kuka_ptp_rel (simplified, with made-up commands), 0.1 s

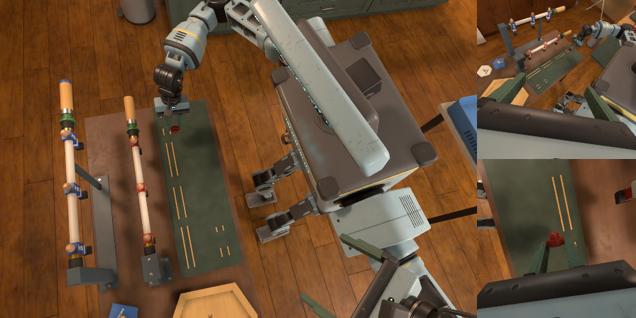R joints 94 70 -90 116 -92 62 -43, 428 -289 90, 9 32 -94, 100 -7 7, 30. L joints 55 101 26 120 -31 84 -2, 253 291 557, 37 -65 -66, -83 -55 8, 110. Torso joints 457. Base. Camera 445 239 1075, -19 -32 -93, -95 31 9

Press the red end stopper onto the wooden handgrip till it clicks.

R: PTP_REL {A1 0.17, A2 1.69, A3 0.98, A4 -2.09, A5 1.07, A6 0.29, A7 -3.60}
R: GRIP(0.0)
